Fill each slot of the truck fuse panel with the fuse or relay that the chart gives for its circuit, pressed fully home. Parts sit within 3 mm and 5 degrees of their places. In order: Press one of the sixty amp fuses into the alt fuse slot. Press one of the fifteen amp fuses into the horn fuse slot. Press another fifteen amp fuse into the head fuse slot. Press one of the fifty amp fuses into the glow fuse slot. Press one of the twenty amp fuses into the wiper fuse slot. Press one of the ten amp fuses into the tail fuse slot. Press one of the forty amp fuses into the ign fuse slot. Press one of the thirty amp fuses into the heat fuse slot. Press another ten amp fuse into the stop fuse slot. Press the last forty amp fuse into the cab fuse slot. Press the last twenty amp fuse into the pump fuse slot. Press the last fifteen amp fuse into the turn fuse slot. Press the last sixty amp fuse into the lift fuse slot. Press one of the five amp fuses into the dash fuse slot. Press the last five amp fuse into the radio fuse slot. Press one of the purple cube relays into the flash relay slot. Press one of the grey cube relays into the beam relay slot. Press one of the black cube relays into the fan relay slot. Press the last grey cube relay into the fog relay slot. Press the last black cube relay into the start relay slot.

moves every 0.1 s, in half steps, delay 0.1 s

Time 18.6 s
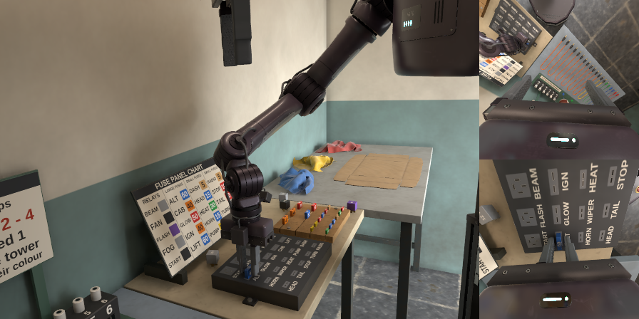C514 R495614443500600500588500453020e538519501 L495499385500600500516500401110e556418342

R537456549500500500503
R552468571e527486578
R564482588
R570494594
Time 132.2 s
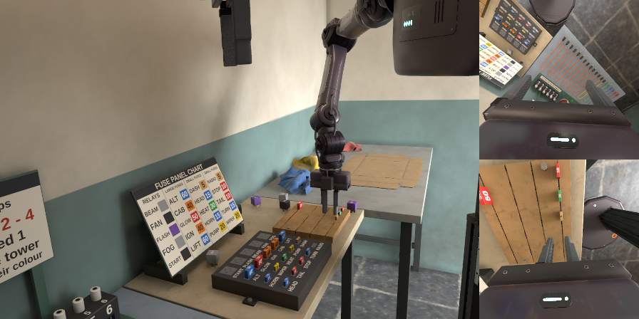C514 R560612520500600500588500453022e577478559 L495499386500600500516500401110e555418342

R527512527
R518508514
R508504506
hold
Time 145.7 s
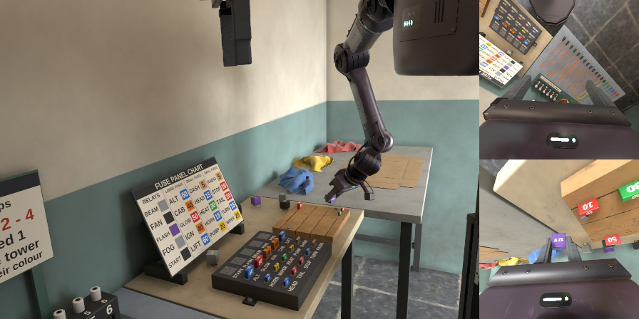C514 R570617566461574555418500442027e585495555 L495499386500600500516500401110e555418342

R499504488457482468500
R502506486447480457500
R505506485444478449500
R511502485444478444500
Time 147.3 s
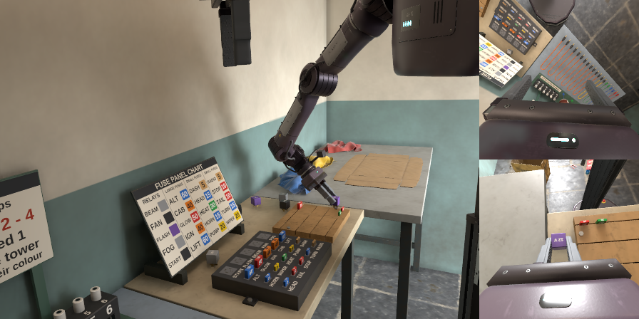C514 R573618560562571466452500412027e555511535 L495499386500600500516500401110e556418342

R505506498
R505508498
R503504497
hold
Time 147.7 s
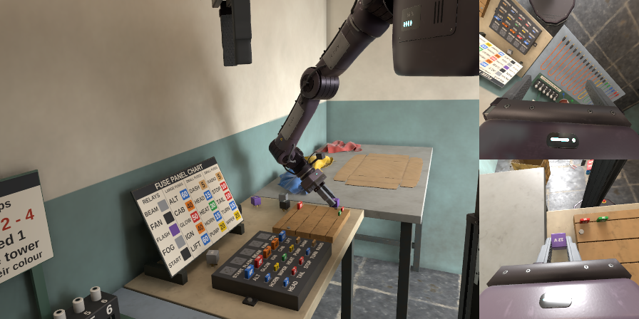C514 R573620560562571466452500412027e555514532 L495499386500600500516500401110e556418342

hold
hold
R503500497500500500512
hold
hold
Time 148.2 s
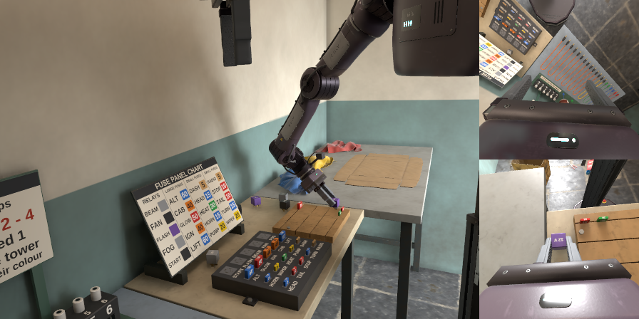C514 R573620560562571466452500412027e555514532 L495499386500600500516500401110e555418342

hold
hold
hold
R503496497502500501503
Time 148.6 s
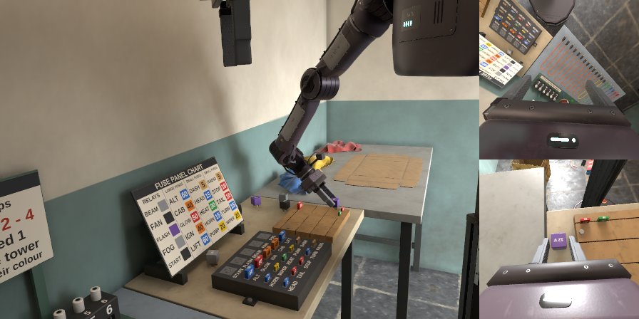C514 R573620560562571466452500412039e555514532 L495499386500600500516500401110e555418342

R510494498504502506500
R511486496505500509500e513458550
R508478497505500509500e526436569
R502480496507500514500e545426575
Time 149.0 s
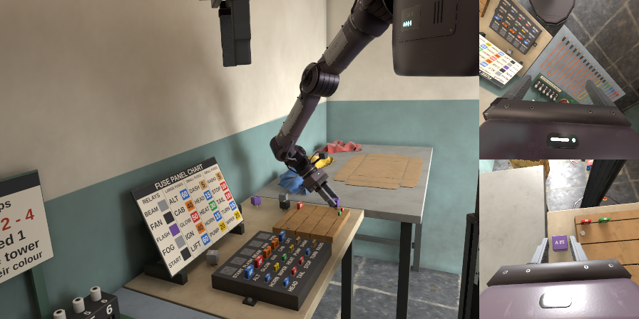C514 R574619560559574468452500412042e557510538 L495499386500600500516500401110e556418342

R498486499512498523500e563420574
R494486499514498528500e565418562
R495488498516500529500e550422546
R495490496516500529500e534424533
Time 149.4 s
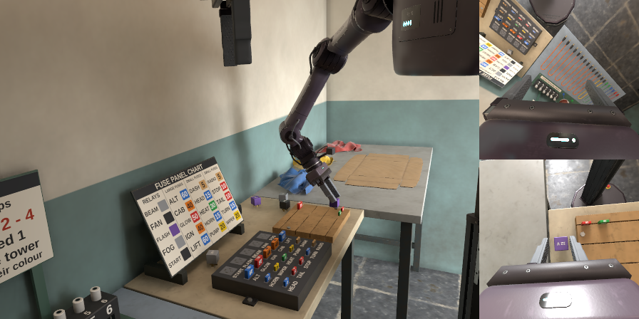C514 R574616561548584475453500412042e569492554 L495499386500600500515500401110e555418342

R498492495520500538500
R500492496525500548500
R501492494521500547500
R500496496518502539500
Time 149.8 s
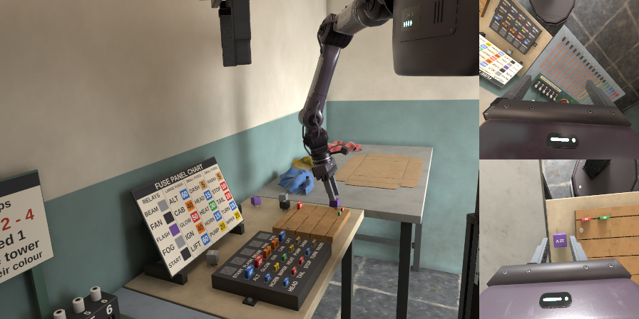C514 R573614561522597490453501412042e575473560 L494499386500600500516500401110e555418342

R501500498515502526500
R503500499508500517500
hold
R501498498501500503500
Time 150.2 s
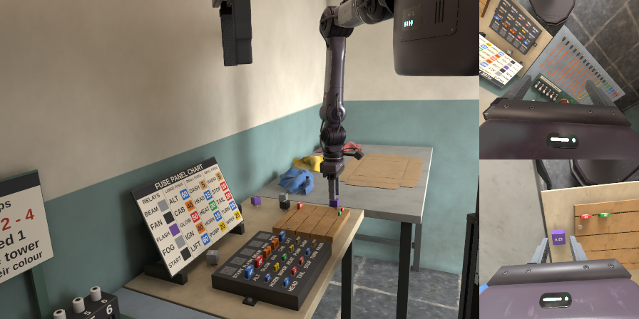C514 R573614561501600500453500412042e575469560 L495499386500600500516500401110e555418342

R501498498
hold
hold
hold
hold
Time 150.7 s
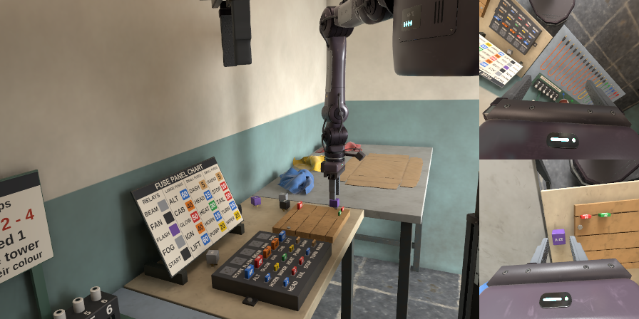C514 R573614561500600500453500412042e575469561 L495499386500600500516500401110e555418342

hold
hold
R501498498500498500500
R500498500
R502498501500498500500
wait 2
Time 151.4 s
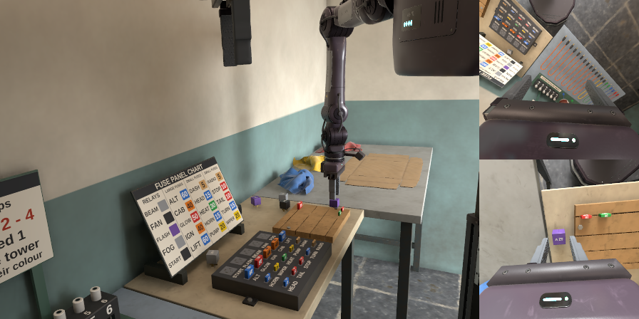C514 R573614561500600500454500411042e575469561 L495499386500600500516500401110e555418342

hold
R501510498
R501522498
R502522496
R503516499500500500460
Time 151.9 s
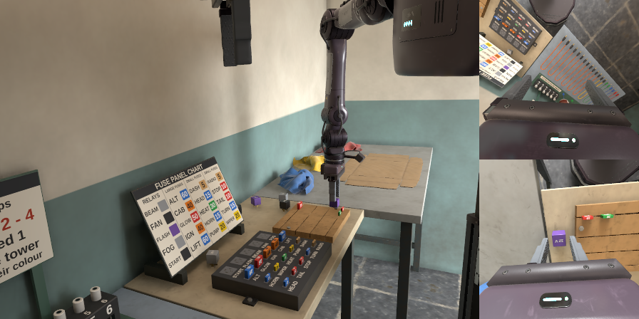C514 R573617561500600500454500411042e576471560 L495499386500600500516500401110e555418342

R503508499500500500460
R501502498502500501460
hold
hold
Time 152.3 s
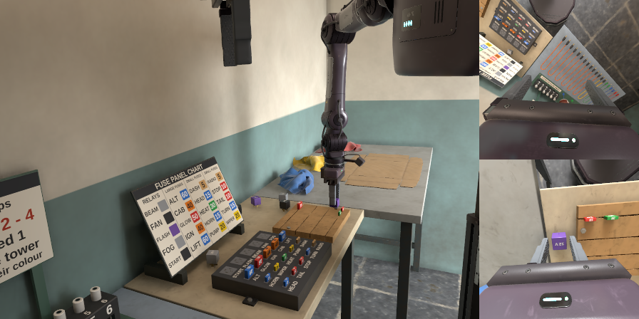C514 R573619561500600500454500411042e576474560 L495499386500600500516500401110e555418342

R503498499500500500472
R503492499
R503466499
R501440498
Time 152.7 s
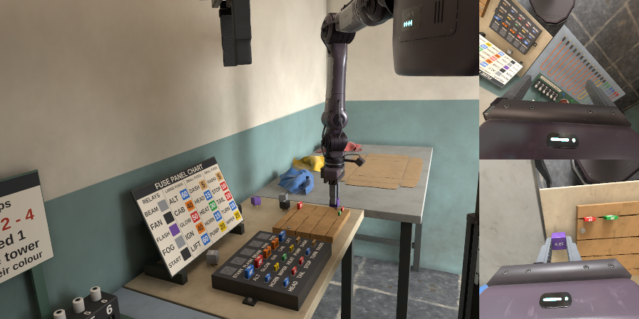C514 R572619561500600500454500411027e576473560 L495499386500600500516500401110e555418342

R492432488
R482438472
R461452450
R440470427
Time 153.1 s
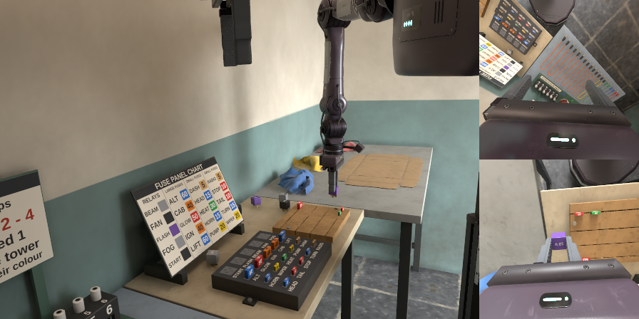C514 R570605558500600500454500411027e573460560 L495499386500600500516500401110e555418342

R429484414
R421494408
R418498404
R420500403
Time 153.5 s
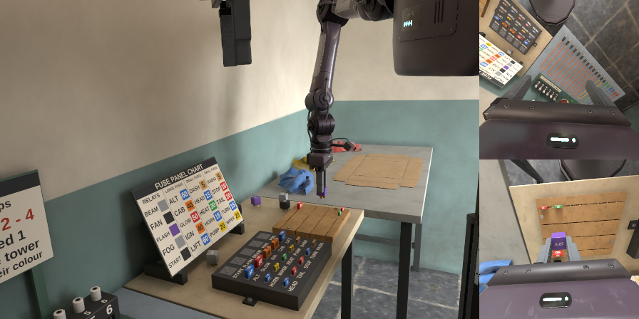C514 R555601540500600500454500411027e573461560 L495499386500600500516500401110e555418342

R420500403
R420498403500502500500
R420498405
R420498403
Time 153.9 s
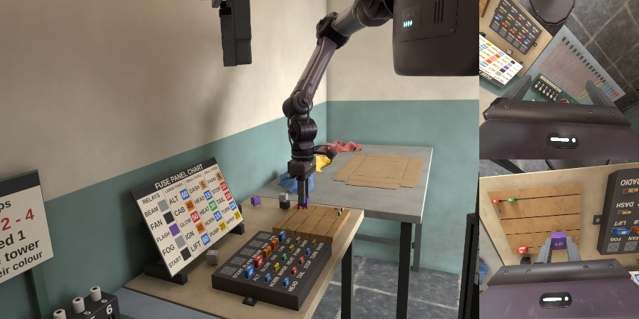C514 R537601519500600500453500412027e572478559 L495499386500600500516500401110e555418342

R422498404
R422498404
R420498405
R420498403
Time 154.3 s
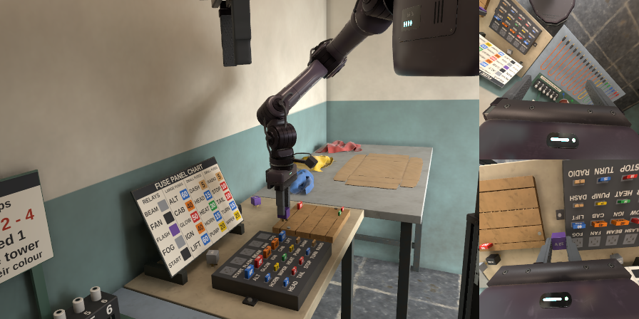C514 R519601497500600500453500412027e564500548 L495499386500600500516500401110e555418342

R422498404
R425498408
R434502418
R444506429
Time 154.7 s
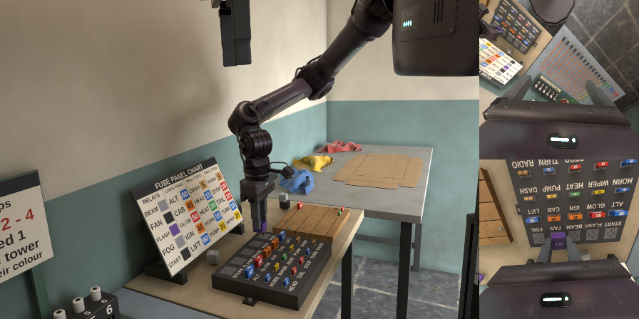C514 R501601476500600500453500412027e550513529 L495499386500600500516500401110e556418342

R455512443499502502500
R464516458
R477520472499500502500
R488518484
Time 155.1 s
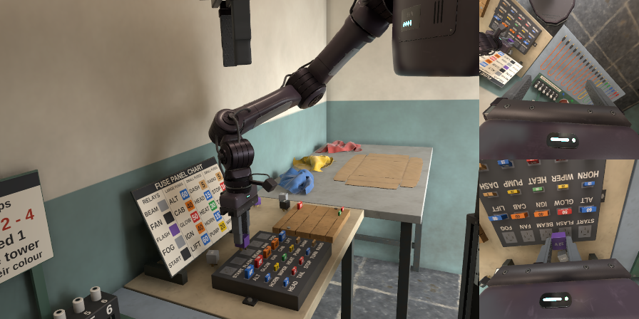C514 R490604463500600500452500412027e541516515 L495499386500600500516500401110e556418342

R495514491
R501510498
hold
hold
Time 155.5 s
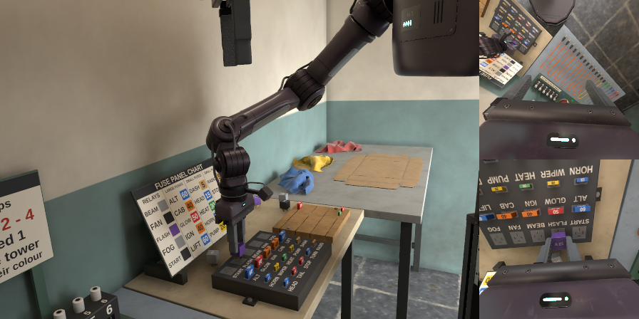C514 R488608461500600500453500412027e540517511 L495499386500600500516500401110e556418342

R503498499
hold
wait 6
R504498502
hold
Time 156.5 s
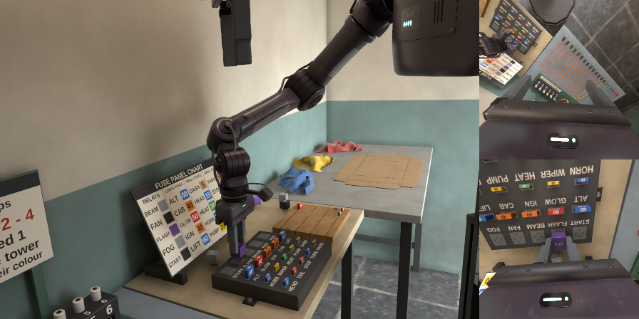C514 R489608461500600500453500412027e540517511 L495499386500600500516500401110e556418342

hold
hold
R504502502
R504508502
R504512502
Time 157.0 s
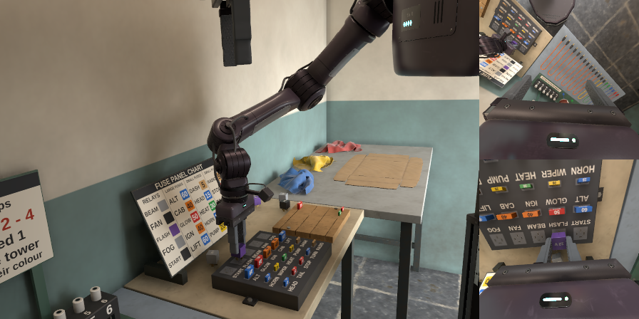C514 R489609461500600500453500412027e541517512 L495499386500600500516500401110e556418342

R503516499
R506522501
R508536501
R505544502
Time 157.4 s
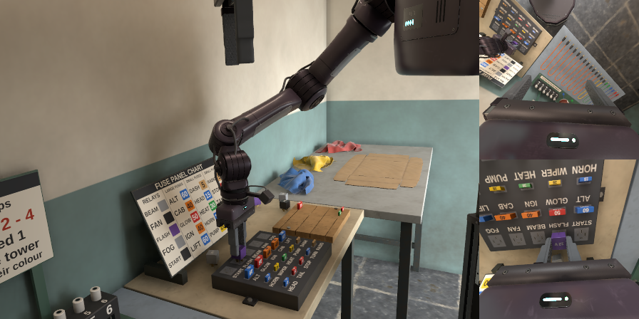C514 R489610461499600500453500412027e541517511 L496499386500600500515500401110e555418342

R504548502
R504550502
R493504501
hold
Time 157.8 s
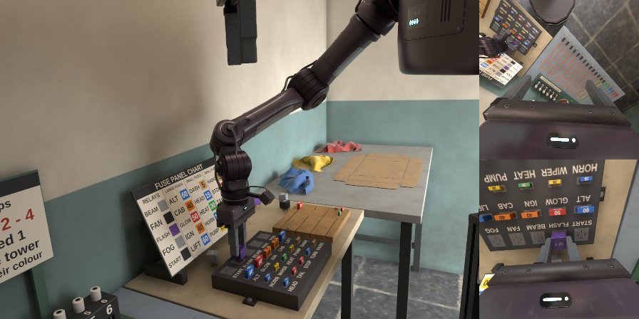C514 R489610461499600500453500412027e540517510 L496499385500600500516500401110e555418343

hold
hold
hold
hold
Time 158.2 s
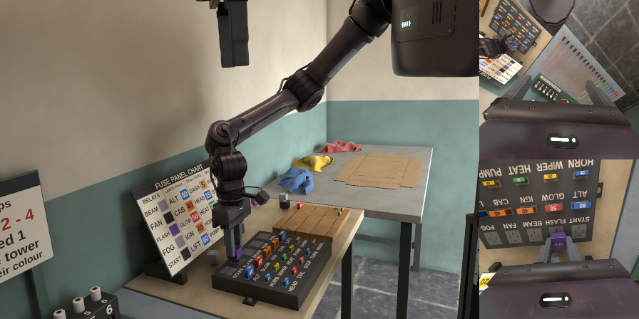C514 R487610461499600500453500412027e540517510 L494500385500600500516500401110e555418342

R514500504
R515498505501500498500
R511494505501500498500
R507490503
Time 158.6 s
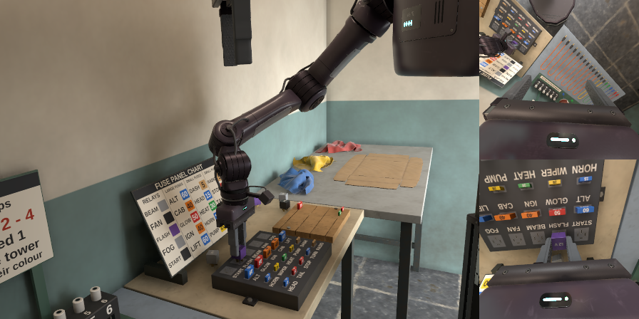C514 R489610462500600500453500412027e541518511 L495499386500600500516500401110e556418342

hold
R503494499
hold
hold
